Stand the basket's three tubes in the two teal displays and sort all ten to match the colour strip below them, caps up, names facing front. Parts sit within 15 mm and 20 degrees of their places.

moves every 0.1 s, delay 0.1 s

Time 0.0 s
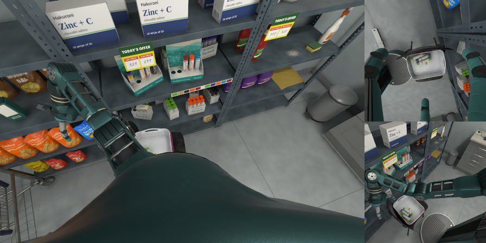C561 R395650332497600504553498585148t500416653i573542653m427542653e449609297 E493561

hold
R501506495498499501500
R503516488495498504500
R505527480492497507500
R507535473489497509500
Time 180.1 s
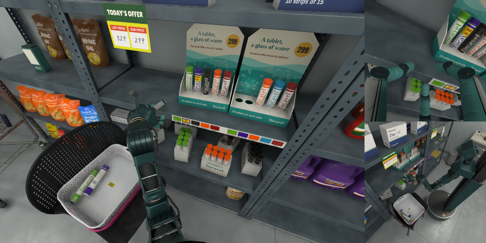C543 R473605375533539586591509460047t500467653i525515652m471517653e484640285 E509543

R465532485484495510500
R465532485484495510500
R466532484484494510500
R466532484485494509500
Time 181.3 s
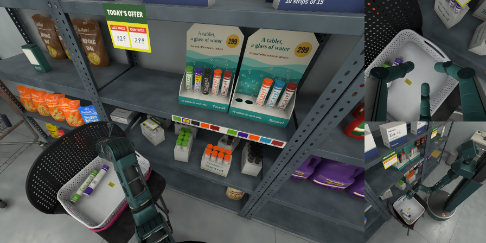C543 R427649354487591540592526472047t500467653i525515652m471517653e478641280 E509543

R467532486485495510500
R468532486486494510500
R470529487487495509500
R476523489489496507500
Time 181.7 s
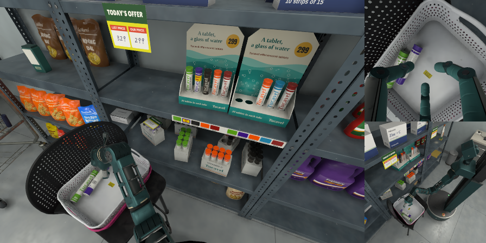C543 R413663347472594518590532472047t500467653i525515652m471517653e477641280 E509543

R484515493493497505500
R492508496
R498502499499500501500
hold
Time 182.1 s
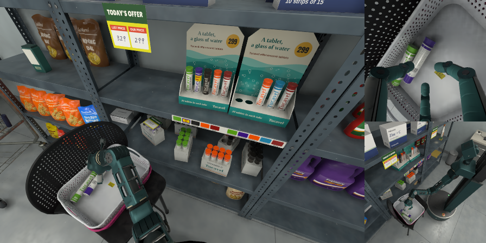C543 R408667345467594511590535472047t500467653i525515652m471517653e476640280 E509543

hold
hold
R500501501t500501500i503502500m501500500
R495506503500499500500t500499500i504502500
R490511506t500499500
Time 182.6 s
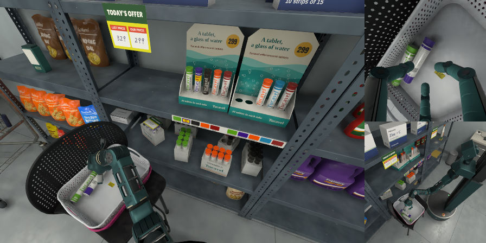C543 R408667345467594511590535472047t500467653i526515652m471517653e477640281 E509543

R491515505
R494516503m499500500
R498516501
R500515501
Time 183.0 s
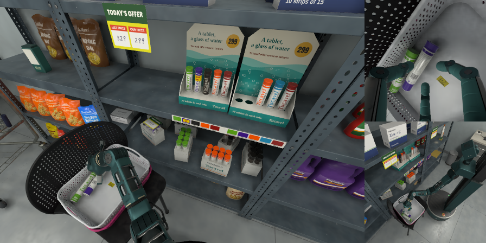C543 R405673347467594511590535473050t500466653i529517652m472516653e475639282 E509543

R501513500
R502509499
R506504498
R510500497
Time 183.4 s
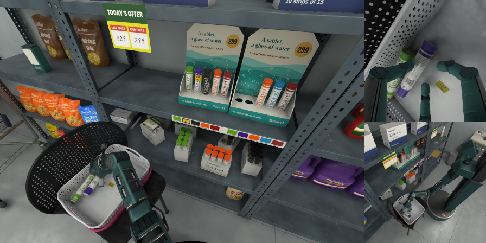C543 R405679347467594511590535473050t500466653i529517652m471517653e476640280 E509543

R513499496t500501500
R513500496
R513501496
R512501496
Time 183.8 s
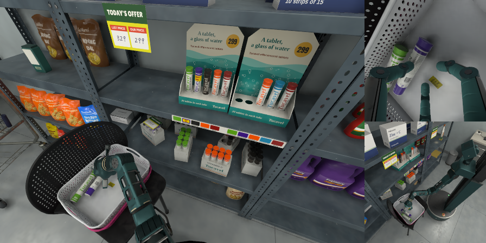C543 R411679345467594511590535473050t500467653i529517652m471517653e480642278 E509543

R508497498
R503493499
R496493501
R491495503
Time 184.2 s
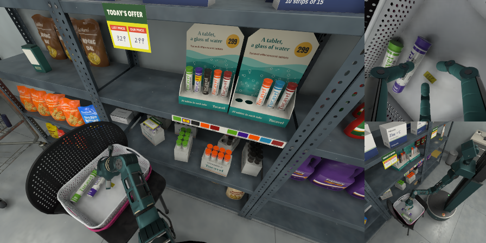C543 R413677344467594511590535473050t500467653i529517652m471517653e480643277 E509543

R489499503
R490503503
R495507502
R500508500
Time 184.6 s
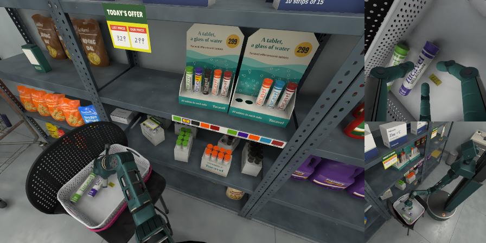C543 R409677345467594511590535473050t500467653i529517652m471517653e478641279 E509543

R506505498
R511500497
R513499496
R513499496
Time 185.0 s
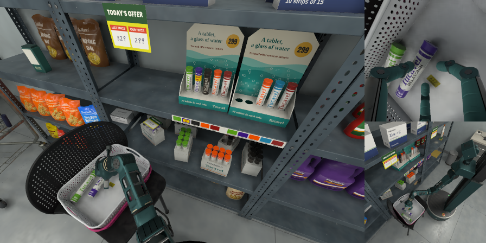C543 R411679345467594511590535473050t500467653i529517652m471517653e480642278 E509543

R513501496
R511502496
R507501498
hold
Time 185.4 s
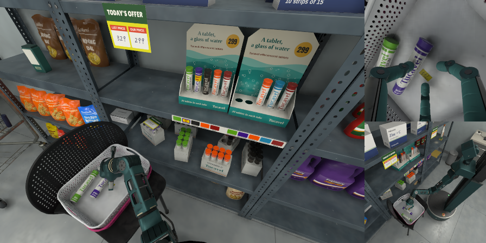C543 R417679343467594511590535473050t500467653i529517652m471517653e483645275 E509543

R501497500
R501493500500500499500
R497493505499500497500
R493495509499500495500
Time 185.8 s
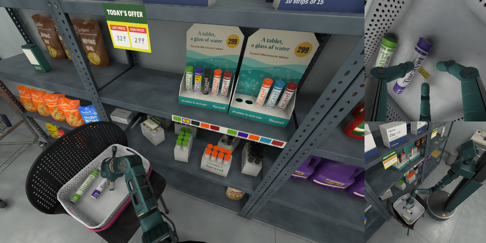C543 R418678343467594511590535473050t500467653i529517652m471517653e483645275 E509543

R490495512498500494500
R490495513498500493500
R491496512498500494500
R493498509499500495500
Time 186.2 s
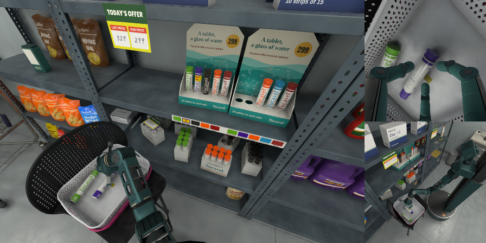C543 R414675348477597508593525472050t500467653i529517652m471517653e476638284 E509543

R496498505
hold
R500500500500500500500
hold
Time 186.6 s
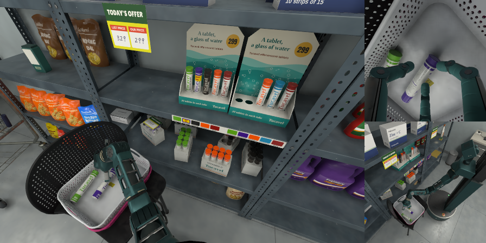C543 R413675350480598507594521472050t500467653i529517652m471517653e474636286 E509543

hold
hold
hold
hold
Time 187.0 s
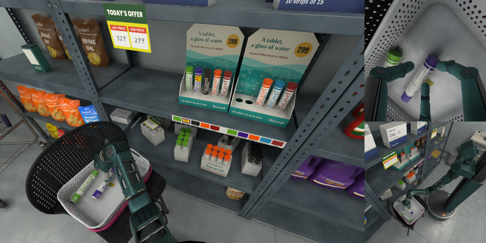C543 R413675350480598507594521472050t500467653i529517652m471517653e474636286 E509543

hold
hold
R506500494501500503500
R511500488502501505500
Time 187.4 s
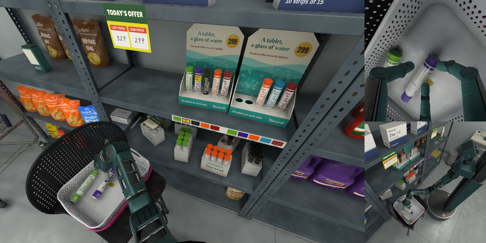C543 R413675350480598507594521472050t500467653i529517652m471517653e474636286 E509543

R514501485502502507500
R514501485502502507500
R512504487501501506500
R508507491501501504500
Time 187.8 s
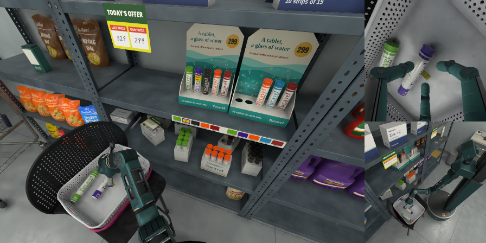C543 R418675344471595511590531471050t500467653i529517652m471517653e481643277 E509543

R504509495
R500509499500500501500
R496506501
R493501503
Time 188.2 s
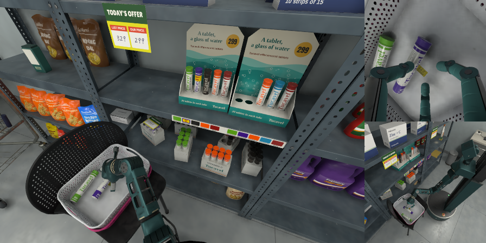C543 R419679342467594512589535470050t500467653i529517652m471517653e484646273 E509543

R491500503
R492500503
R492500503
R492500502
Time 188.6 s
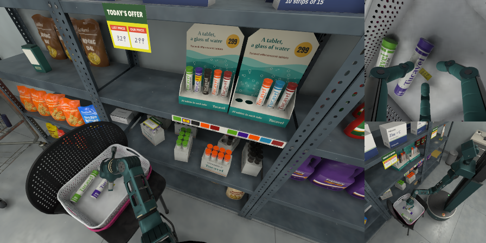C543 R416679343467594512589535470050t500467653i529517652m471517653e482644275 E509543

R495500501
hold
R499496500
R499491501500500499500
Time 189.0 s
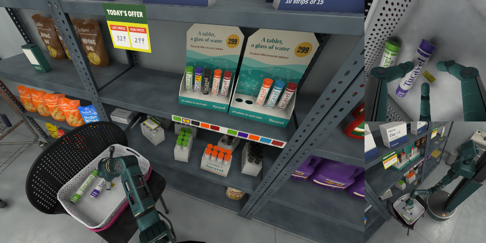C543 R414679344467594512589535470050t500467653i529517652m471517653e481644276 E509543

R498491507499500496500
R497493513498500492500
R497495515497500491500
R497496513497500492500
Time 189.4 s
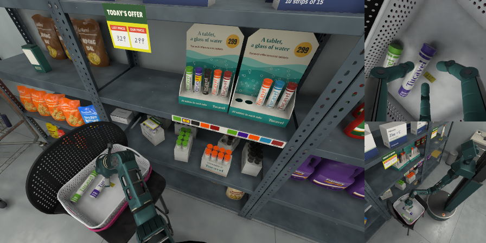C543 R413675347475596510591527470050t500467653i529517652m471517653e476639282 E509543

R498498507
hold
hold
hold
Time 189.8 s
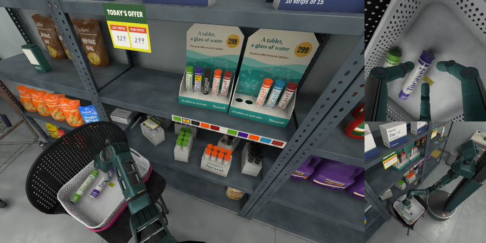C543 R413675350480598508593521469050t500467653i529517652m471517653e475637285 E509543

R499506501
R497513501
R497516501
R497515501
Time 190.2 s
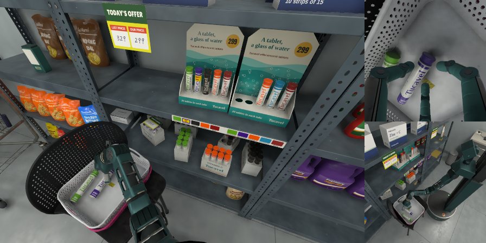C543 R412679350480598508593522469050t500467653i529517652m471517653e474637285 E509543

R499509501
hold
R500500500
hold
Rt500510500i492496500m508495500
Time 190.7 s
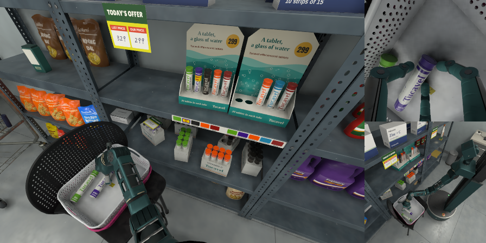C543 R412682351480598508593522469050t500467653i529517652m471517653e474637285 E509543

Rt500510501
Rt500510501i493496500m507496500
Rt500510501i492495500m508495499
Ri491495499m510494498
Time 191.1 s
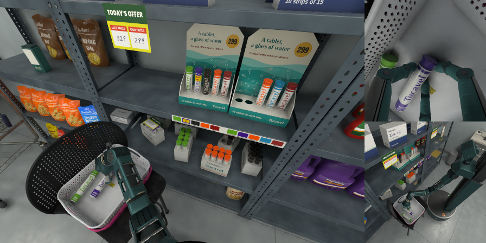C543 R411681351480598508593522469039t500472655i524514653m475514654e474637285 E509543

Rt500513499i490494497m512493496
Rt500515497i488493495m513492494
hold
Rt500515496i491495495
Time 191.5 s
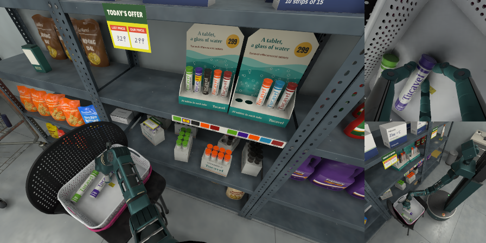C543 R411681351480598508593522469033t500472658i520512653m480512653e474637285 E509543

hold
hold
R501497500
R501491500
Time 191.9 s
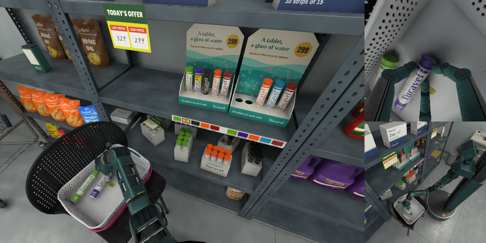C543 R412681350480598508593522469032t500471659i520511652m481511652e474637285 E509543

R501480500
R502470499
R504461498
R504458498
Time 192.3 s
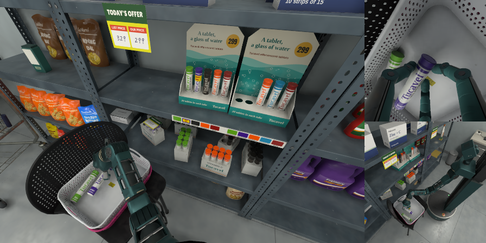C543 R412672350480598508593522469032t500471659i519511652m481511652e474636285 E509543

R503465499
R503475499
R502487500
R500496500
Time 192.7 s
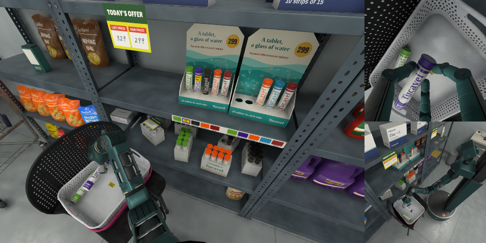C543 R414658350480598508593522469032t500471659i519511652m481511652e473634288 E509543

hold
R500500500500499500500
hold
hold
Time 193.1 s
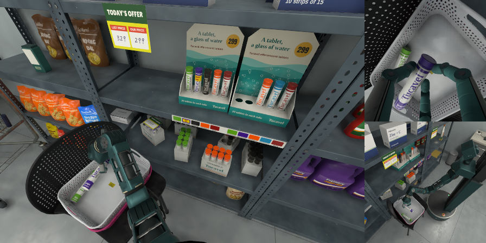C543 R414658350480598508593522470032t500471659i519511652m481511652e473634288 E509543

R507491506502501502500
R515482512504501505500
R523474517506501508500
R529469520509501510500
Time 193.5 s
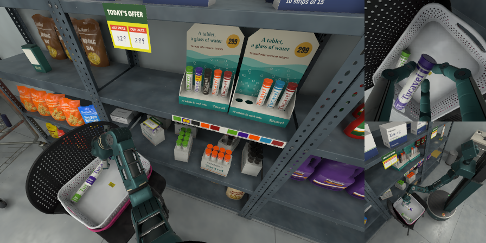C543 R419651354474595514591529470032t500471659i519511652m481511652e477634290 E509543

R532465522511501510500
R534464521512502509500
R535464519513502508500
R535465517514502507500
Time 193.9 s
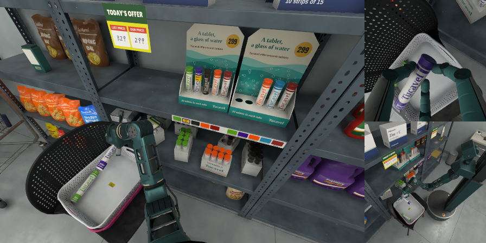C543 R433636364461587531585547475032t500471659i519511652m481511652e486635292 E509543

R536465515514502506500
R536465514515503506500
R537465512516504505500
R539466510516504503500
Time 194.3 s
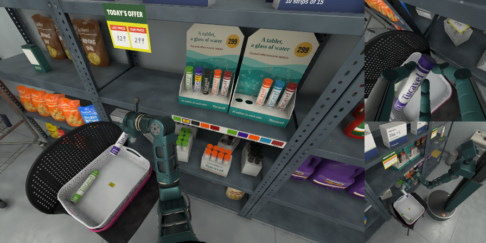C543 R449620370456573552579559484032t500471659i519511652m481511652e495636293 E509543

R540466508516505502500
R540467507517506501500
R540468506517506500500
R541469504517507499500
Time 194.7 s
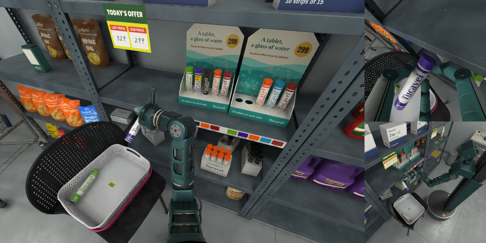C543 R464607374459559569578563492032t500471659i519511652m481511652e501637293 E509543

R542470502516508497500
R542473500515509496500
R542474500515509496500
R541476498515510495500
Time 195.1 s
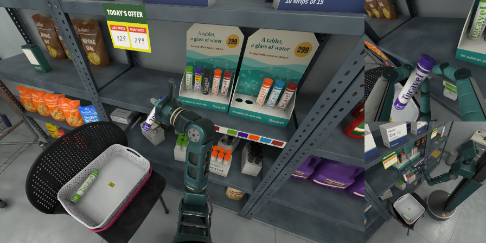C543 R483594375471542586580560497032t500471659i519511652m481511652e508637292 E509543

R541477497514511494500
R541478496513511494500
R540480495513511493500
R540483493512512492500
